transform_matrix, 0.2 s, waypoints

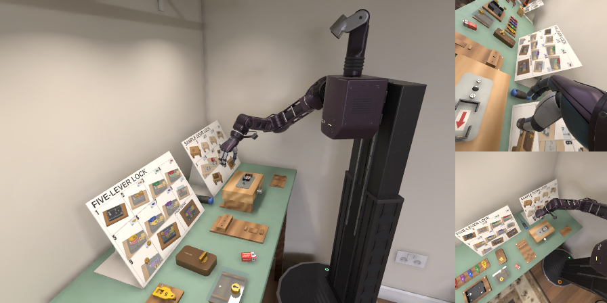R 500 -132 172, 6 -5 -100, 78 63 2, 46, tips 12 10 105, 20 68 106, 5 68 105, -8 34 55, -18 33 50. Base. Camera 553 947 652, -4 -93 -37, -100 5 -2
matrix: -0.624 0.779 0.063 0.500 0.777 0.627 -0.047 -0.132 -0.076 0.019 -0.997 0.172; gripper: 0.046; thumb: 0.012 0.010 0.105; index: 0.020 0.068 0.106; middle: 0.005 0.068 0.105; ring: -0.008 0.034 0.055; little: -0.018 0.033 0.050
base: 0.000 0.000 0.000

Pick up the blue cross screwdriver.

matrix: -0.624 0.779 0.063 0.499 0.777 0.627 -0.048 -0.132 -0.077 0.019 -0.997 0.152; index: 0.020 0.069 0.106; middle: 0.005 0.069 0.106
